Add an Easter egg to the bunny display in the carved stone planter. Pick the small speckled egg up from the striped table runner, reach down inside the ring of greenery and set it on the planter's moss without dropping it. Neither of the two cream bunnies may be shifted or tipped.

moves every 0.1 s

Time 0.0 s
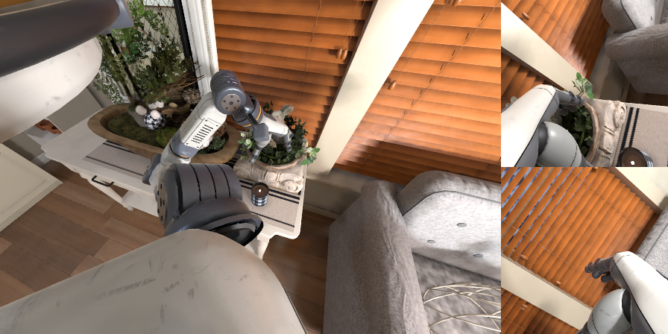C551 R619560257462496592593501538096t515488623i521606624m504606625r487607622l472604602e563603186 L516588333500600501410501457096t515512623i521394624m504394625r487393622l472396602e446586313 E565551

hold
E490498
E465492
E431484
E401477
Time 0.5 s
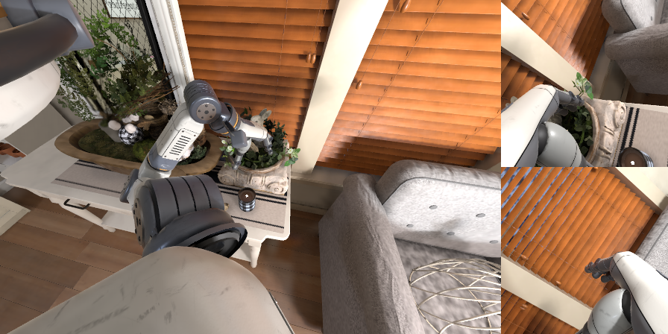C549 R612561277446496584584501554096t515488623i521606624m504606625r487607622l472604602e570603197 L498589334500600501419501442096t515512623i521394624m504394625r487393622l472396602e433587302 E554549

E385474
E386474
E405478
E439486
hold
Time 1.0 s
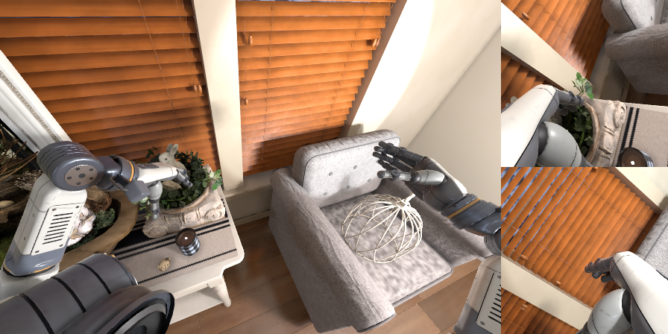C542 R577563323413496549549501587096t515488623i521606624m504606625r487607622l472604602e577606233 L449591319500600501456501410096t515512623i521394624m504394625r487393622l472396602e407589260 E526542

hold
hold
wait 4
R500499500
R500496500e500496500 L500501500e502499496
R500493500e500493500 Le503497493
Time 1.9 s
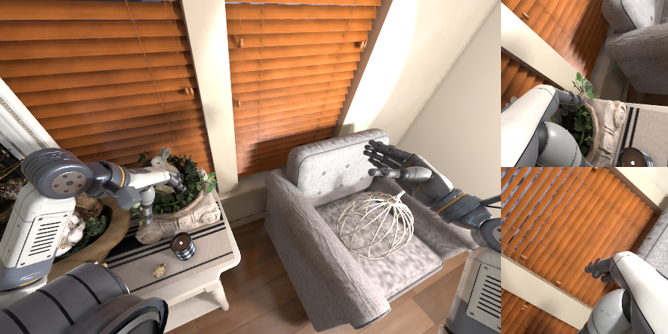C542 R573563326411496545545501589096t515488623i521606624m504606625r487607622l472604602e577606236 L445592316500600501459500409096t515512623i521394624m504394625r487393622l472396602e406590256 E524542

R500490500e500490500 Le504495491
R500489500e500488500 Le505494490
R500486500e500486500 Le506493488
R500484500e500483500 Le507491486
R500482500e500482500 Le507489485
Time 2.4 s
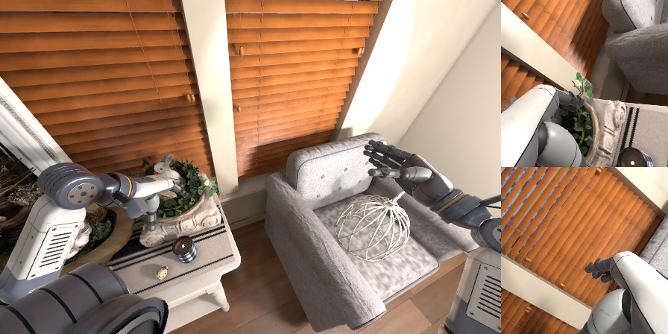C542 R573563326411496545545501589096t515488623i521606624m504606625r487607622l472604602e577605236 L445598316500600501459500409096t515512623i521394624m504394625r487393622l472396602e408592250 E524542

R500481500e500480500 Le508488484
R500480500e500480500 Le508487484
R500479500e500479500 Le508486485
R500478500e500479500 Le508485485
R500479500e500479500 Le508485486
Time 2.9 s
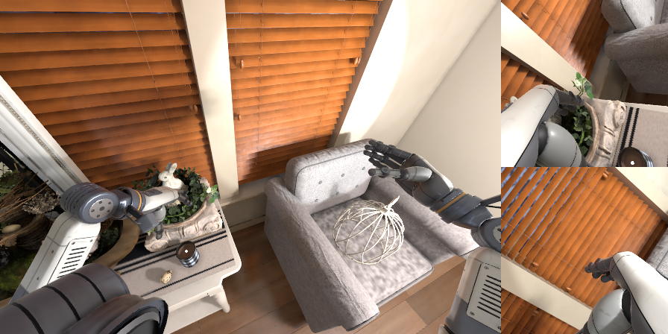C542 R573563326411496545545501589096t515488623i521606624m504606625r487607622l472604602e577606236 L445610316500600500459500409096t515512623i521394624m504394625r487393622l472396602e412597242 E524542

R500480500e500480500 Le508485487
R500481500e500480500 L501500500e508484488
R500482500e499481499 Le507484489
R500484500e499483500 L500499500e507486491
R500487500e500487500 Le505489493
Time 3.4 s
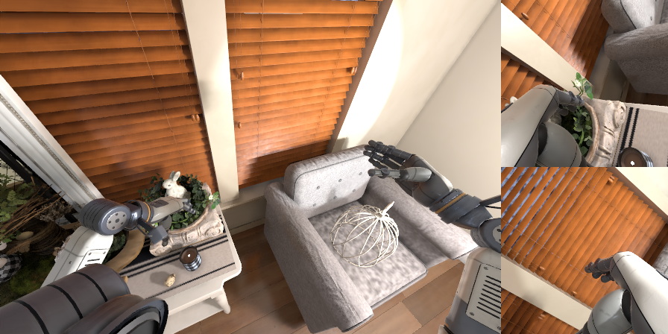C542 R573563326411496545545501589096t515488623i521606624m504606625r487607622l472604602e577606236 L445621316500600500459500409096t515512623i521394624m504394625r487393622l472396602e416599236 E524542

R500489500e500489500 Le504491494
R500491500e500491500 L500499500
R500493500e500494500
hold
hold
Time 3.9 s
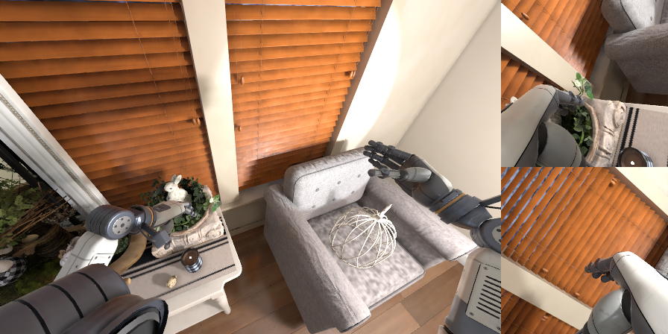C542 R573563326411496545545501589096t515488623i521606624m504606625r487607622l472604602e577606236 L445625316500600500459500409096t515512623i521394624m504394625r487393622l472396602e418600234 E524542

hold
Lm500502500
Li498500500m500519499r500511501l500502501
Li496500500m500544485r500542494l502524507
Li495500500m502554462r502563467l506554496
Lm502539457r503549448l507560468
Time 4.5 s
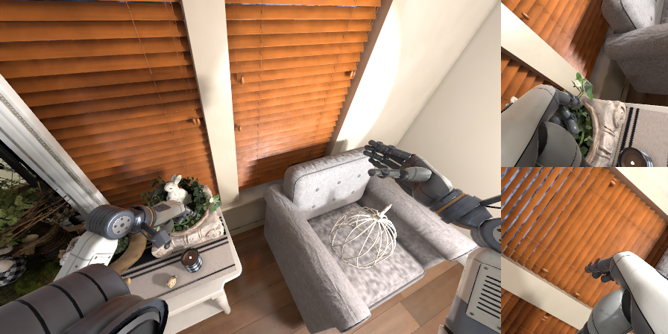C542 R573563326411496545545501589096t515488623i521606624m504606625r487607622l472604602e577606236 L445625316500600500459500409075t515512623i517395624m505449598r489451601l476440605e418600234 E524542

Li498500500m502516471r502521458l504536455
Ll501510466
Lm500501494l500500487
Lt500499500i500501500m500500495r500499495l501499494
L499507499499496500500t500488501i500511501r500499496
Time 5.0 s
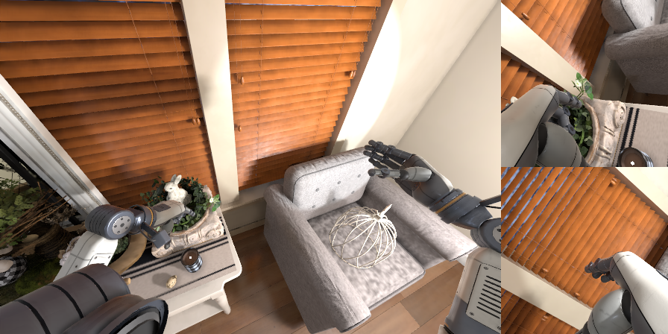C542 R573563326411496545545501589096t515488623i521606624m504606625r487607622l472604602e577606236 L445625316499600500460500408069t515511623i515396624m506457575r490460567l479461561e418600234 E524542

L498518498497489501500t500485501i500513501
L497528496496482503500t500486501i500515501
L496533493496477506500t500487500i500514500
L496534489497475507500t500494500i500506500
L497532487498474508500t501481499i501517499m500500498r500500498l500500498e529508482
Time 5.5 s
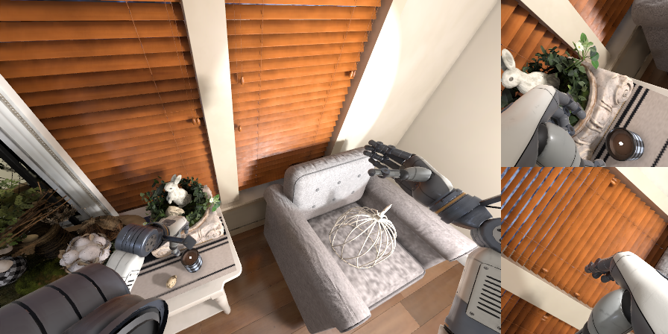C542 R573563326411496545545501589096t515488623i521606624m504606625r487607622l472604602e577606236 L443641312493599493498492400038t515490624i515417625m506456574r490460566l479461559e429605228 E524542

L495530485499474508500t500494500i500506500m500500499r500500499l500500499e521502483
L492529483500473508500t501481497i501520497m500500498r500500498l500500499e516500484
L490528482501473508500t499505500i499494500m500500501r500500501l500500501e514501488
L489527482501473508500e513502492
L488527483501473508500m500500502e511503498
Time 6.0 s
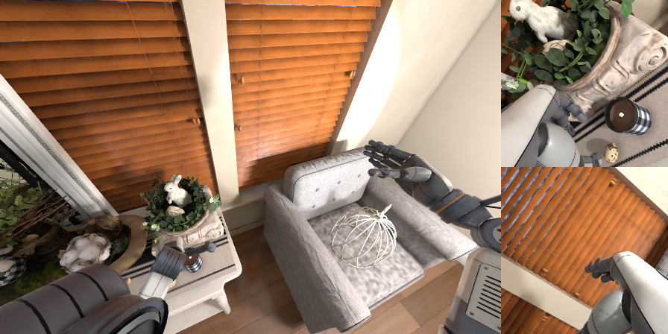C542 R573563326411496545545501589096t515488623i521606624m504606625r487607622l472604602e577606236 L438657303484598487547496412030t515485624i515421625m506456574r490460566l479461559e438606221 E524542

L486528485501473508500e508504503
L485527488502475508500e504505508
L485526490502476508500e501507513
L485522494502479507500e499508516
L486519497502482506500e499507517
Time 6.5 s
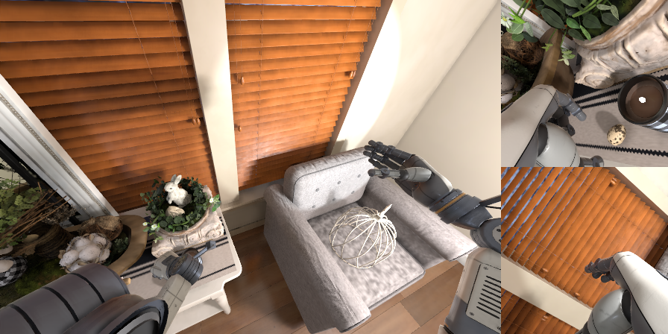C542 R573563326411496545545501589096t515488623i521606624m504606625r487607622l472604602e577606236 L430670297478596483578507438033t515487624i515420625m506457574r490460566l479461559e440609226 E524542

L488516499502485505500e498506517
L490512500501488505500e496505517
L494507500500493503500e496503512
hold
hold
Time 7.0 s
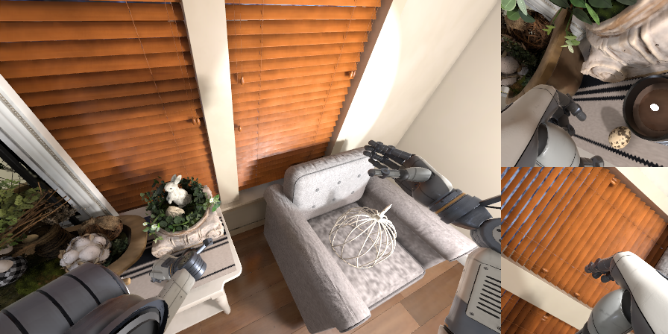C542 R573563326411496545545501589096t515488623i521606624m504606625r487607622l472604602e577606235 L426675297475595480587514453033t515487624i515420625m506457574r490460566l479461559e439611232 E524542

L500502501t500498500i500501500
L498512502500501500500t500495500i500504500e491499507
L495523503500503500500t501488499i501511499m500500497r500499498l500500498e488499511
L494527502500504500500t500495500i500505500m500500499r500499500l501500500e494500510
L495526501500503500500t500503500i500498500m500500501r500500501
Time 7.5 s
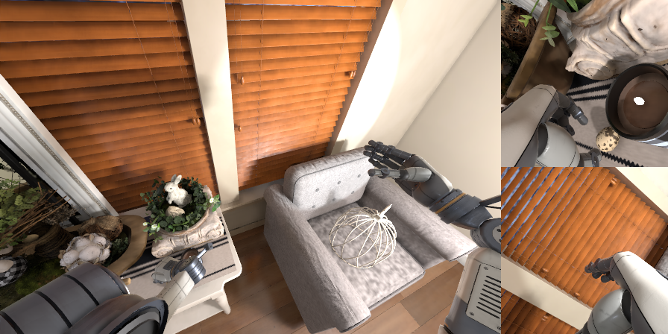C542 R573563326411496545545501589096t515488623i521606624m504606625r487607622l472604602e577606235 L424685298474595481585514450022t515479624i515427625m506457573r490459565l479461559e436611236 E524542

L496524501500502500500l500500501
L497521501
L498516500
L498512500
L499507500
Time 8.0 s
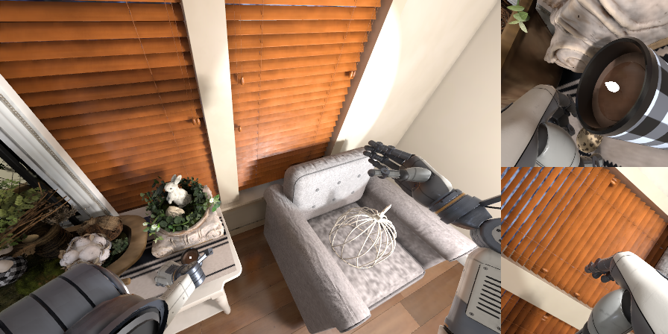C542 R573563326411496545545501589096t515488623i521606624m504606625r487607622l472604602e577606236 L422694298473595482585514449029t515484624i515423625m506457574r490460566l478461559e438613240 E524542

L500502500
hold
hold
Lt500494500i500504500
hold
Li500504500
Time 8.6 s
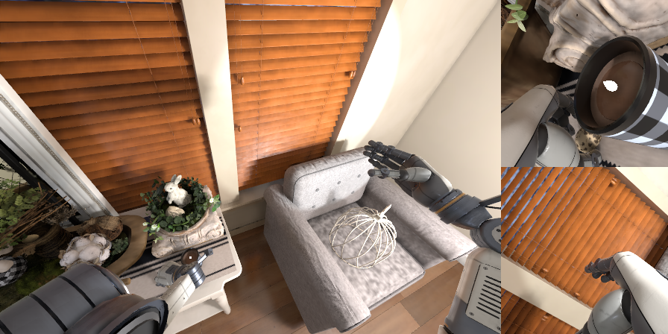C542 R573563326411496545545501589096t515488623i521606624m504606625r487607622l472604602e577606236 L422694298473595482585514449022t515479624i515426625m506457574r490460566l478461559e438613240 E524542

Lt500496500i500503500
Li500503500
Lt500497500i500503500
Lt500497500i500503500
Lt500496500i500503500
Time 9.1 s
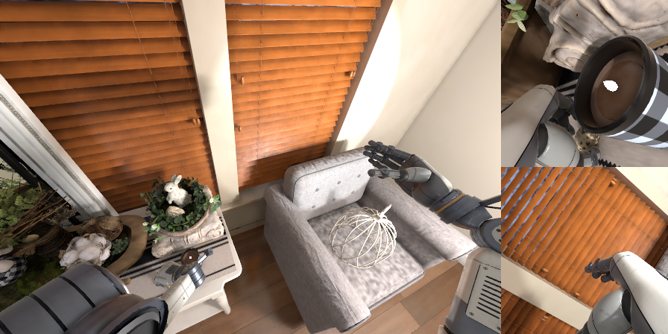C542 R573563326411496545545501589096t515488623i521606624m504606625r487607622l472604602e577606236 L422694298473595482585514449017t515475624i515429625m506457574r490460566l478461559e438613240 E524542

Lt500499500i500501500
Lt500494499i500506499m500500498r500500498l501500499
Lt501489497i501511497m500500497r500500497l501500497
Lt501487497i501513497m500500497r500500497
L501496500501501500500t501486497i501513497m500500497r500500497l501500497
L502488498502504501500i502513497m500500497r500500497
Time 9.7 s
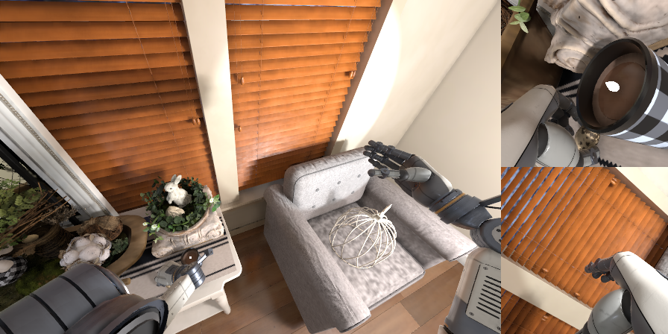C542 R573563326411496545545501589096t515488623i521606624m504606625r487607622l472604602e577606235 L423693298473595483584514448015t515474624i515431625m506456570r490460562l479461556e438613240 E524542

L506477497504507503500m500500497r500500497l501499498
L511466498505511505500m500500497r500500497l500500498
L517458500505514506500
L521454503504515506500m500500497r500499497l500500498e485488485
L523453508502516505500
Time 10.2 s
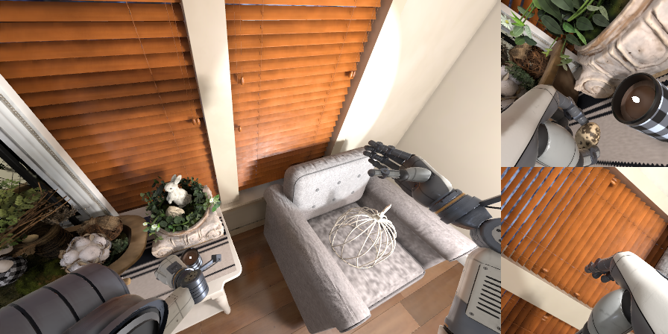C542 R573563326411496545545501589096t515488623i521606624m504606625r487607622l472604602e577606236 L431672299462593498568526432015t515473624i516431625m506456566r490460558l479461553e432607230 E524542

L523453513501516505500m500500497l500499499
L522454517501516505500m500499498r499499499l500499499
L521456522500517504500
L519458527499518503500e487499519
L517460531498518503500m500499499r500499499l500499499e486500526
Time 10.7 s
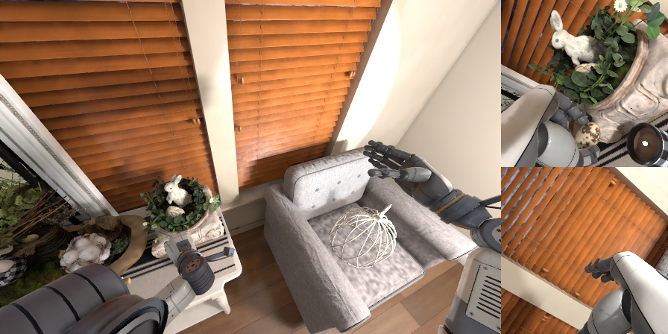C542 R573563326411496545545501589096t515488623i521606624m504606625r487607622l472604602e577606236 L442648311457590511541530414015t515473624i516431625m506455563r490459557l478459551e426605233 E524542

L513464535497518502500e487500530
L510467539497519501500e486498533
L506471541497519501500e484494535
L502477543497518500500e483489535
L498482545496518499500
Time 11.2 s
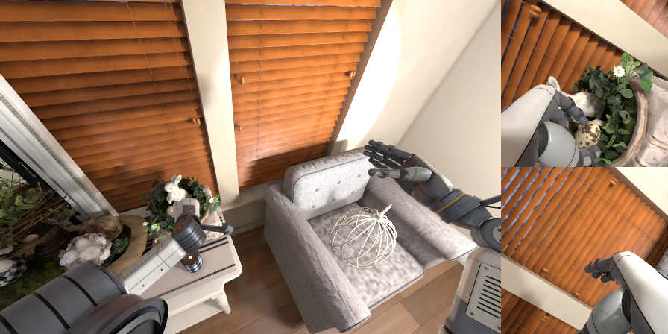C542 R573563326411496545545501589096t515488623i521606624m504606625r487607622l472604602e577606236 L446633331460590519512525404016t515473624i516431625m506455562r490458556l478459551e418603251 E524542

L494487546495518499500
L491492544496517499500
L489496540496515498500
L489499535497513497500
L490501529498511498500
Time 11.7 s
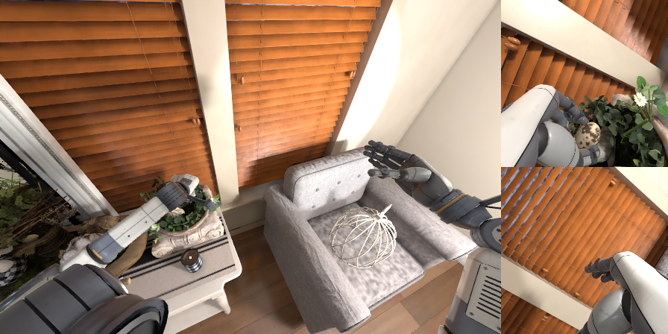C542 R573563326411496545545501589096t515488623i521606624m504606625r487607622l472604602e577606235 L442629355469592522481517403016t515473624i516431625m506455562r490458556l478459551e410593266 E524542

L492502519498507499500
hold
L499501501
L500501500501500499500
hold
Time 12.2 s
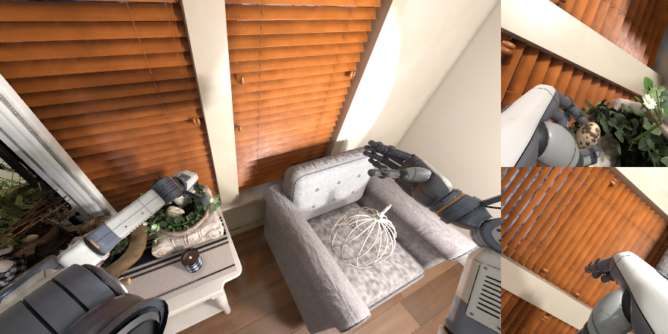C542 R573563326411496545545501589096t515488623i521606624m504606625r487607622l472604602e577606236 L440629358471593522477516404016t515473624i516431625m506455562r490458556l478459551e408590269 E524542

hold
L495509500500500499500
L492517500499501497500
L492522500498502496500t502487496i501513497r500499500
L494523500499501496500
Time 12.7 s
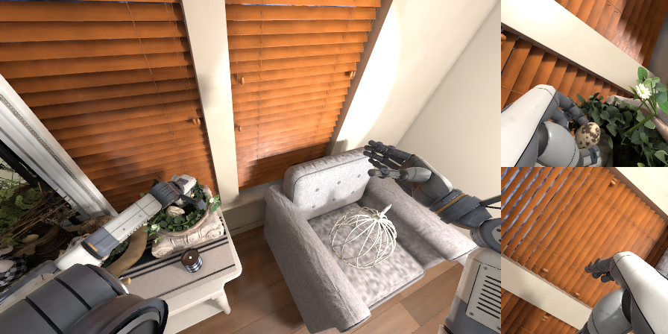C542 R573563326411496545545501589096t515488623i521606624m504606625r487607622l472604602e577606236 L437637359475594521476515404016t515473624i515430625m506455562r490457556l478459551e408591267 E524542

L496524500
L498521500500501499500
L500520499
L500517500
L501515500
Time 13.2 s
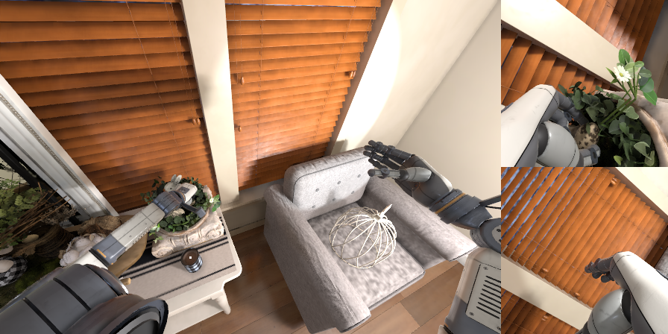C542 R573563326411496545545501589096t515488623i521606624m504606625r487607622l472604602e577606236 L437648359477595521476515404015t516473624i515430625m506455562r490457556l478459551e411594265 E524542

L500514500e504504500
L500512500e503503501
L500510500e503504500
L501508500e504504500
L500507500e503503500
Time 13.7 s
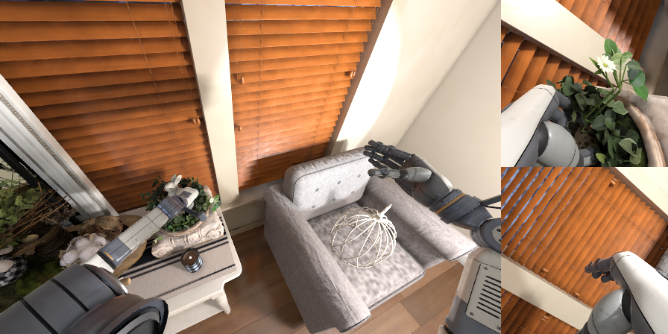C542 R573563326411496545545501589096t515488623i521606624m504606625r487607622l472604602e577606236 L437654359477595521476515404015t516473624i515430625m506455562r490457556l478459551e413597265 E524542

hold
L500501500
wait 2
Lt500494499i501507499
Lt499500500i500501500
Lt500502500i500498500
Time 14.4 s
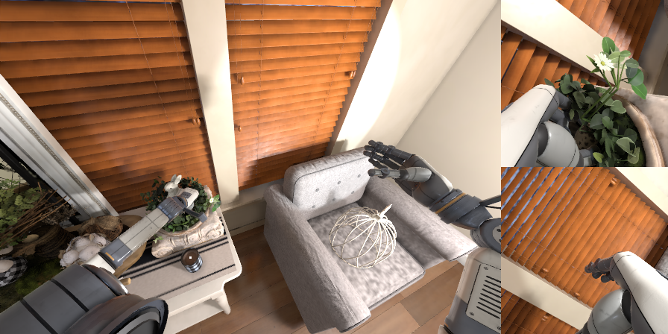C542 R573563326411496545545501589096t515488623i521606624m504606625r487607622l472604602e577606236 L437654359477595521476516404017t515475624i515429625m506455562r490457556l478459551e413597265 E524542

Lt500502500i500497500
Li500498500
hold
L500495500
L500487500
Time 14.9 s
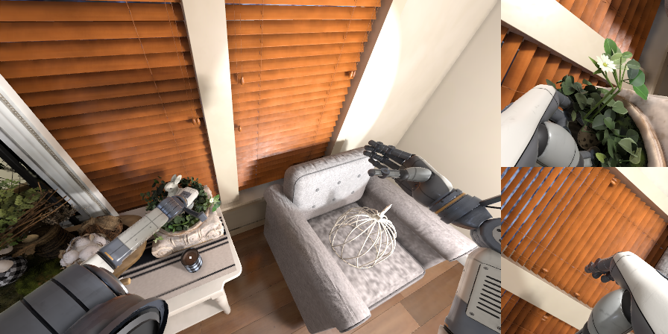C542 R573563326411496545545501589096t515488623i521606624m504606625r487607622l472604602e577606236 L437653359477595521476516404020t515476624i515427625m506455562r490457556l478459551e413597265 E524542

L500478500
L500470500
L501465499500499501500
L504463498500499503500t500503500i500501500m500501505r500500503l501502502
L508464497501499504500i500501500m500501506r500500504l501502505
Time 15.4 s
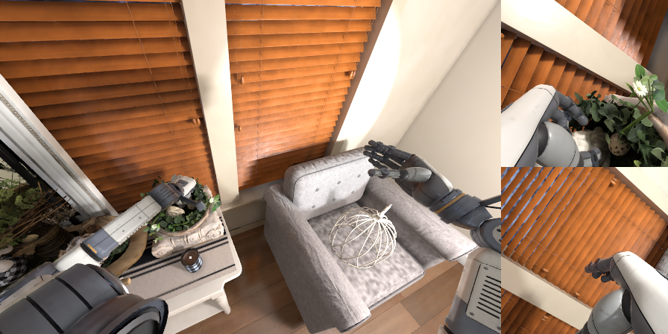C542 R573563326411496545545501589096t515488623i521606624m504606625r487607622l472604602e577606236 L438635358474594522476516404020t515477624i515428625m506456565r490457558l479460552e408591266 E524542

L512466495501499504500t500503500i500499500m500500506r500501503l500501504
L510477495500500503500i500499500m500500506r500502505l500499504
L505489498500500502500m500501505r500502505l500500504
Lm500501504r500500503l501501504
Lm500500502r500500502
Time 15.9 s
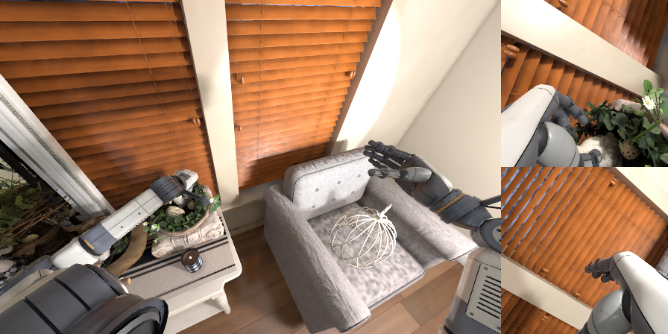C542 R573563326411496545545501589096t515488623i521606624m504606625r487607622l472604602e577606236 L441626356470593523476516404022t515479624i515427625m506457573r490459564l479461559e407589269 E524542

Lm500500501
L506498496500500501500t500513500i500488500r500501501
L516493488501501504500t500525500i500476500r500501501
L526488481502502507500t500529499i500471498
L533486477503503509500t500520499
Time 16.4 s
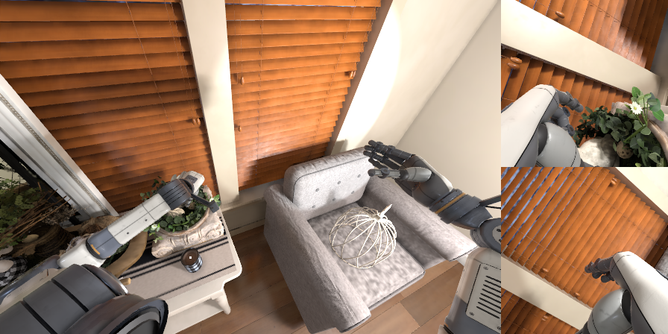C542 R573563326411496545545501589096t515488623i521606624m504606625r487607622l472604602e577606236 L447624352465591524474516405057t515502624i515403625m506457574r490460566l479461560e409590269 E524542

L533486477503503509500t500510498e512508513
L529487479502502508500t500503499
L521490484501501506500
L510496493
hold
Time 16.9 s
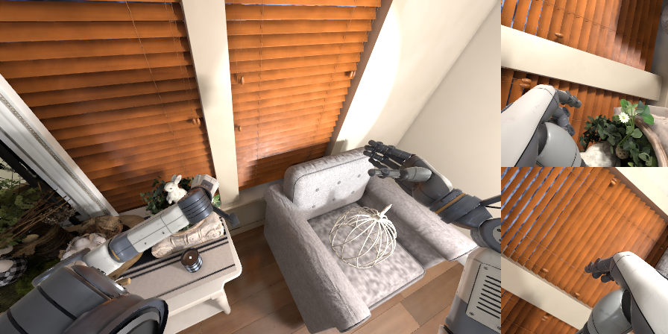C542 R573563326411496545545501589096t515488623i521606624m504606625r487607622l472604602e577606236 L460618342455585529469516406071t515512623i515395623m506457574r490460566l479461560e415595274 E524542

hold
hold
hold
hold
hold
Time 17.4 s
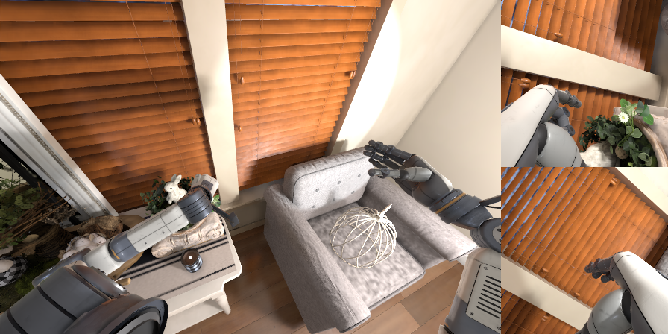C542 R573563326411496545545501589096t515488623i521606624m504606625r487607622l472604602e577606236 L460618343456585529469516406071t515512623i515395623m506457574r490460566l479461560e415595274 E524542

hold
hold
hold
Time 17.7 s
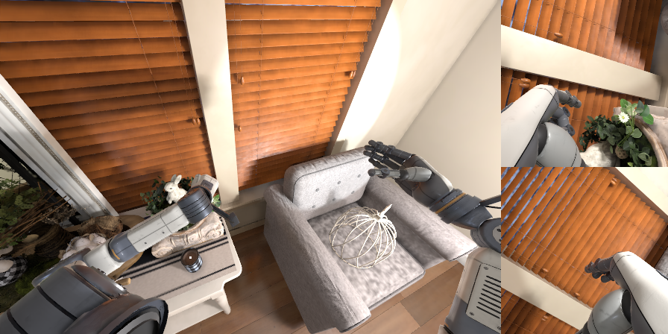C542 R573563326411496545545501589096t515488623i521606624m504606625r487607622l472604602e577606236 L460618343456585529469516406071t515512623i515395623m506457574r490460566l479461560e415595274 E524542

hold
hold
hold
hold
hold
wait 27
done
